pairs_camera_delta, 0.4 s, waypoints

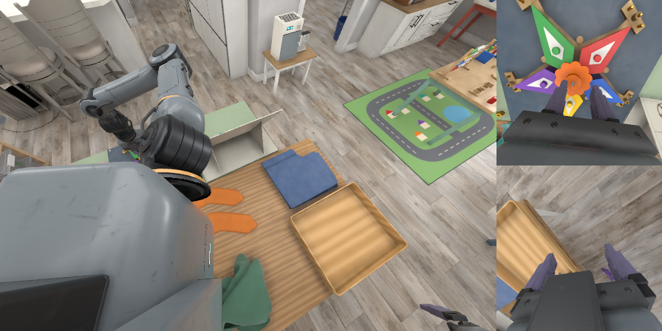R 478 421 412, 14 43 89, 5 90 -44, 94. L -496 -67 794, 0 45 89, 90 -39 20, 44. Base. Head 86 63. Camera 780, 0 -45 -89

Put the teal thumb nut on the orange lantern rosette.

R: position x=+1 y=+0 z=+0 | L: position x=+141 y=-63 z=+33 rotation rx=+0.0 ry=+0.2 rz=-0.1
